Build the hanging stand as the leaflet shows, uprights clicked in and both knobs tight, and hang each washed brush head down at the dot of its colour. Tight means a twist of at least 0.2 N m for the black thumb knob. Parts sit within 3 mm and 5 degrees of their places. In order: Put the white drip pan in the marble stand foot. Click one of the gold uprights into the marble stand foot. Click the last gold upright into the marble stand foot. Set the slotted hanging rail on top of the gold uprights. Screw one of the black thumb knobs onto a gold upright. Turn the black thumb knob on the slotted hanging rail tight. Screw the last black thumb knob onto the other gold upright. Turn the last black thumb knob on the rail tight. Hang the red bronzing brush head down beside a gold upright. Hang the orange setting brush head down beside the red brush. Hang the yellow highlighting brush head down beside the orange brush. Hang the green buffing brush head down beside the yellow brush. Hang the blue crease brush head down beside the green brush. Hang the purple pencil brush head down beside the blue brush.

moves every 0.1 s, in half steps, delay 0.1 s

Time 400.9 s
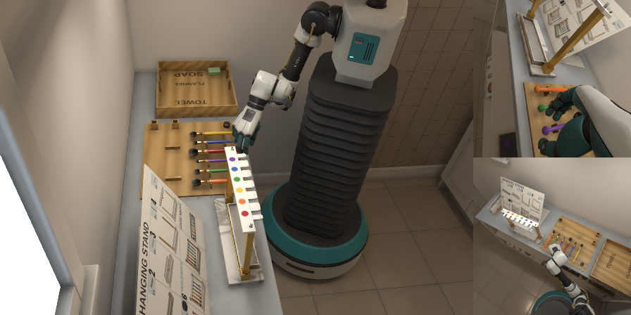C543 R521735521500600500444501417035t515522625i524572625m506572625r490540566l479539560e561735598

B475486432
B476487435
B479488443
B483490454
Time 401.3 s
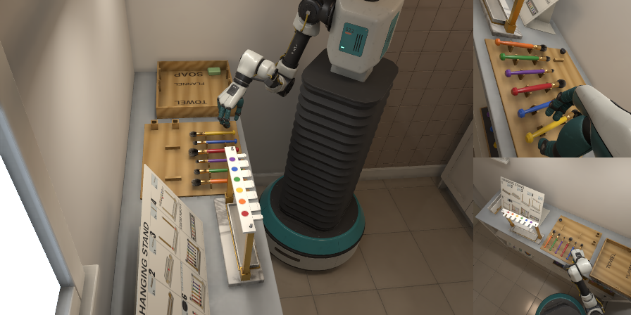C543 R509735555500600500429500430035t515522625i524572625m506572625r490540566l479539560e564735621

B489493468
B495497484
hold
hold
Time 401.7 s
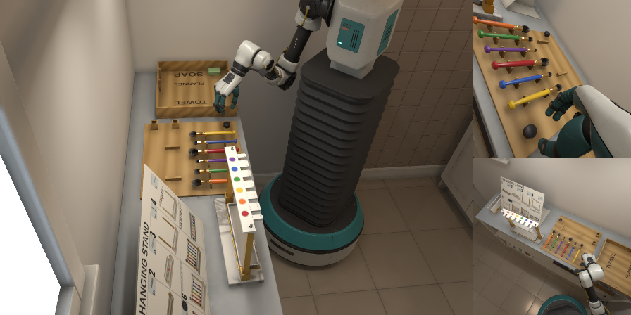C543 R507735566500600500424500435035t515522625i524572625m506572625r490540566l479539560e566735628

hold
hold
hold
hold
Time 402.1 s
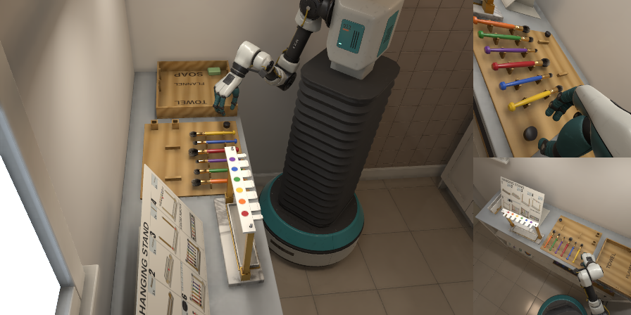C543 R507735565500600500424500434035t515522625i524572625m506572625r490540566l479539560e565735629

hold
hold
R504506497
R504518497
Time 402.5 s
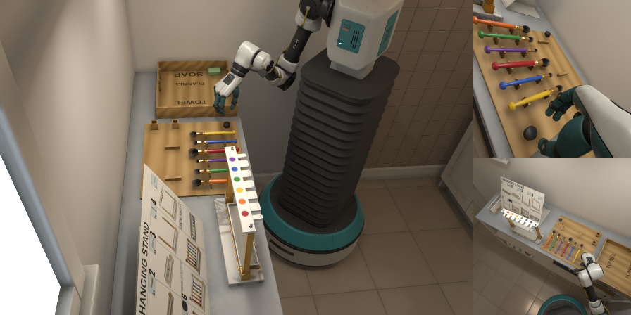C543 R507736565500600500425500434035t515522625i524572625m506572625r490540566l479539560e566735629

R504534497500498500500
R504544497
R504546497
R504542497499498502500
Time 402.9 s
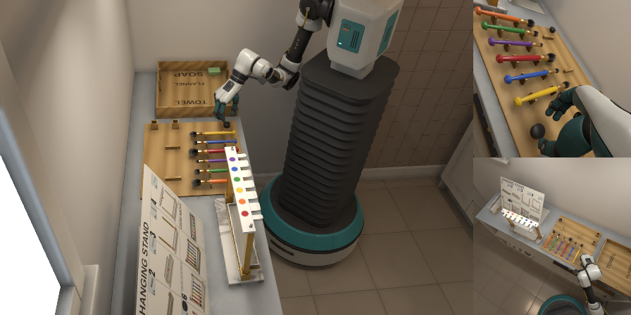C543 R507745565500600500425501434035t515522625i524572625m506572625r490540566l479539560e571736632

R504534497
R503526499
R501516498
R501510498
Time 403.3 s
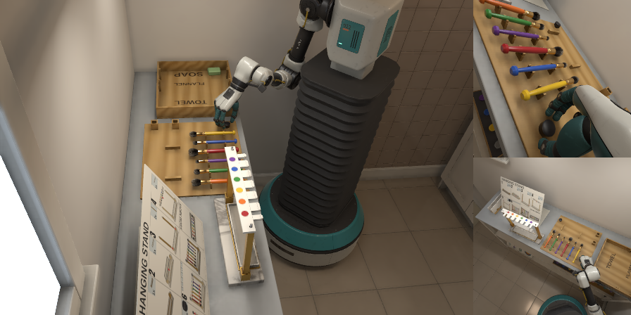C543 R507752564500600500426500433035t515522625i524572625m506572625r490540566l479539560e574737634

hold
hold
hold
hold
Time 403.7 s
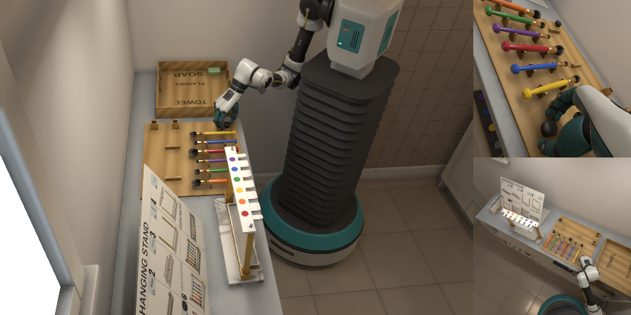C543 R507752564500600500426500433035t515522625i524572625m506572625r490540566l479539560e574737634

hold
R501498498
hold
hold
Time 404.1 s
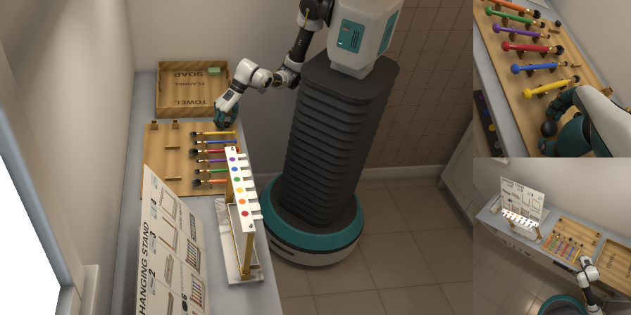C543 R507752564500600500426500433035t515522625i524572625m506572625r490540566l479539560e574737634

hold
R502498501t500504499i500499500
R502498501498502499500t501508499i499496500m500498500r500500498l500500498
R502498501t500505500i500495500m500496501r500500501l500500499
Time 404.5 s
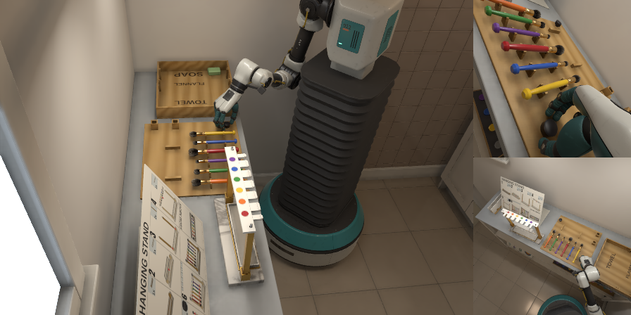C543 R507752564500600499425500433031t515525624i524571625m506572625r490540566l479539559e574737634

Rt500503500i500495500r500500501l500500501
Rt499502500i500495500m500495500r500500501l500500501
Rt500503500i500495500m500494500
Rt500499500i500499500m500494500
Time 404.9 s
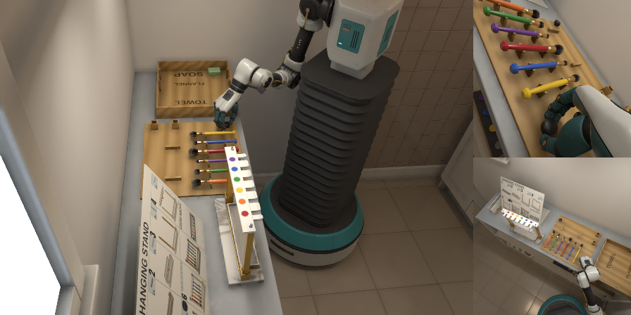C543 R507752564500600499425500434023t515528624i524565626m506566626r490540566l479539560e574737635

Rt500502499i500498499m500499499
Rt501508498i499497499m500498498r500500498l500500499
Rt501511498i499495499r500500497l501500497
Ri499496499m500497499r500500497
